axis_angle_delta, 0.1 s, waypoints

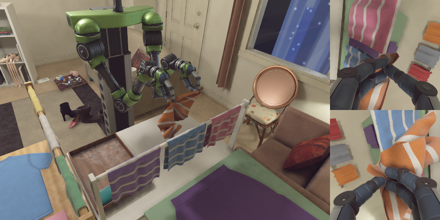R 678 -64 461, 83 0 -56, -55 14 -82, 0, tips 0 -7 146, 12 9 147, -12 6 147. L 677 99 462, 83 1 -56, 55 17 82, 0, tips 0 7 145, 12 -4 147, -12 -3 147. Base. Camera 1304 -609 1004, -63 50 -59, 60 80 5

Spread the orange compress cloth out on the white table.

right position: 0.0 -0.2 0.0; rotation: -0.02 0.98 0.17 0.8; thumb: 0.0 2.4 -1.3; index: 0.0 -1.7 -0.8; middle: 0.0 -1.9 -1.0
left position: 0.0 -0.1 0.1; thumb: 0.0 -2.3 -1.3; index: 0.0 1.7 -0.9; middle: 0.0 1.8 -0.9
